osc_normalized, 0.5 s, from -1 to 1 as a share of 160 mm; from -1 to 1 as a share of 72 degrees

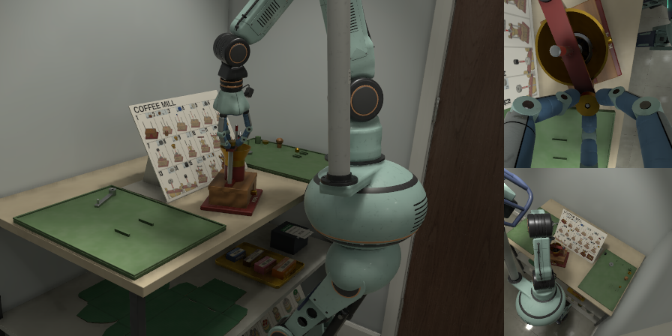R 233 213 203, 7 -15 -99, -89 44 -13, 21, tips 0 -19 146, 16 9 146, -15 10 146. Base. Camera -533 1267 563, 52 -79 -32, -82 -56 6

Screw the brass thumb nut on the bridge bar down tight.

[-0.002, -0.003, -0.005, 0.054, -0.128, -0.797, 0.92, 0.000, 0.006, -0.006, 0.005, 0.006, 0.002, -0.006, -0.006, 0.003, 0.000, 0.000, 0.000]
